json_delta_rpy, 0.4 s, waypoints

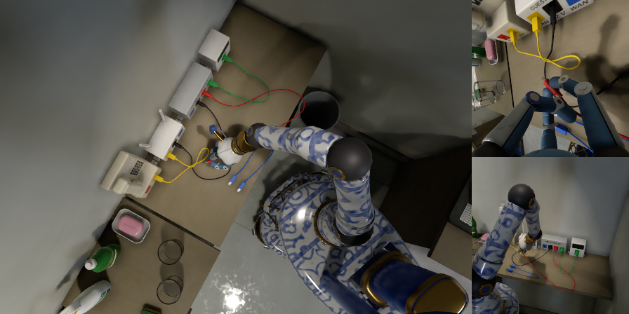R 490 187 84, 23 59 -78, -28 -73 -63, 18, tips 0 29 102, 10 1 145, -12 1 146. Base. Camera 332 203 1360, 9 -7 -99, -64 -77 -1

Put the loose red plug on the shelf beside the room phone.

{"arm": {"position": {"x": 1.0, "y": 109.2, "z": -0.4}, "rotation": {"roll": -0.3, "pitch": 0.0, "yaw": -25.5}, "grip": 0.02, "thumb": {"thumb_x": 0.0, "thumb_y": 0.1, "thumb_z": 0.8}, "index": {"index_x": -15.5, "index_y": -1.5, "index_z": -8.3}, "middle": {"middle_x": 16.4, "middle_y": -2.1, "middle_z": -8.3}}}
